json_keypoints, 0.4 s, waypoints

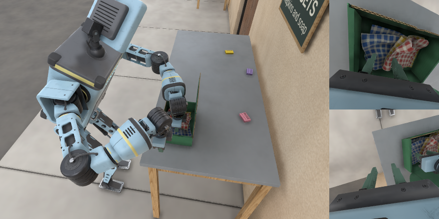R 485 -290 188, 0 18 -98, -1 98 18, 40. L 525 -68 67, -1 24 -97, -2 97 24, 44. Base. Camera 601 -836 973, -13 69 -71, 98 18 0
{"right": {"points": [485.3, -311.6, 306.1, 485.0, -319.8, 182.6, 484.5, -260.4, 193.4]}, "left": {"points": [526.5, -96.8, 183.3, 524.9, -36.7, 74.6, 526.1, -99.1, 59.1]}, "base": [0.0, 0.0, 0.000]}

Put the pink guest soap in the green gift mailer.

{"right": {"points": [485.3, -311.6, 306.3, 484.9, -319.8, 182.8, 484.5, -260.4, 193.7]}, "left": {"points": [520.4, -86.7, 229.8, 519.0, -36.7, 116.1, 520.1, -100.3, 106.3]}, "base": [0.0, -0.1, 0.000]}
